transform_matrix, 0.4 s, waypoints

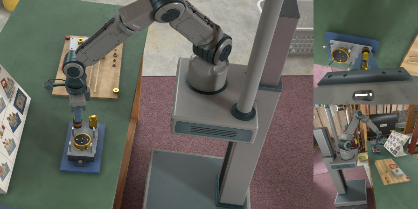R 494 247 100, 0 0 -100, 34 -94 0, 19. Base. Camera 194 1416 1286, 2 -73 -68, -99 -10 8
matrix: 0.940 0.340 -0.001 0.494 0.340 -0.940 0.002 0.247 0.000 -0.003 -1.000 0.100; gripper: 0.019
base: 0.000 0.000 0.000

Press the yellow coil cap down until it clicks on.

matrix: 0.941 0.338 0.000 0.494 0.338 -0.941 0.004 0.248 0.001 -0.004 -1.000 0.103; gripper: 0.016
